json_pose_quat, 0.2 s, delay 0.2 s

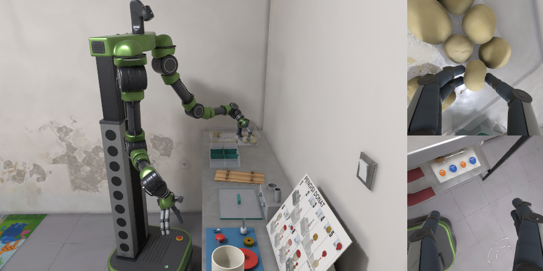R 321 -438 803, 32 -28 -91, -16 -96 24, 126, tips 0 -75 146, 12 74 147, -12 74 147. L 534 584 843, 23 -13 -96, 83 -49 26, 33, tips 0 24 145, 12 -26 146, -12 -26 146. Base. Camera 717 -1535 1672, -21 91 -36, 98 22 -1
{"right": {"position": [0.321, -0.438, 0.803], "rotation": [0.134, 0.974, -0.061, 0.171], "gripper": 0.126, "thumb": [0.000, -0.075, 0.146], "index": [0.012, 0.074, 0.147], "middle": [-0.012, 0.074, 0.147]}, "left": {"position": [0.534, 0.584, 0.843], "rotation": [0.115, 0.860, 0.493, 0.066], "gripper": 0.033, "thumb": [0.000, 0.024, 0.145], "index": [0.012, -0.026, 0.146], "middle": [-0.012, -0.026, 0.146]}, "base": [0.000, 0.000, 0.000]}

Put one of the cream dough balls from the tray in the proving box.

{"left": {"position": [0.534, 0.583, 0.883], "gripper": 0.019, "thumb": [0.000, 0.023, 0.145], "index": [0.012, -0.024, 0.146], "middle": [-0.012, -0.023, 0.146]}}
